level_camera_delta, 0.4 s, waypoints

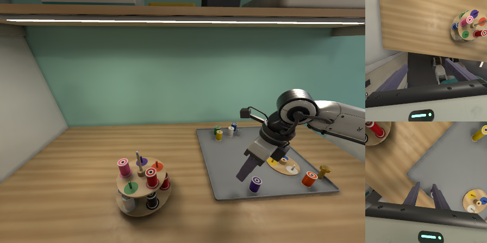R 206 372 310, -13 98 15, 76 0 65, 42. L -355 176 100, 0 100 0, 94 0 34, 128. Base. Head -20 30. Camera 473, 0 50 87, 100 0 0

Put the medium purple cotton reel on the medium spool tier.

R552517504504499503500 L500500500500500500500 B500500500 E501500
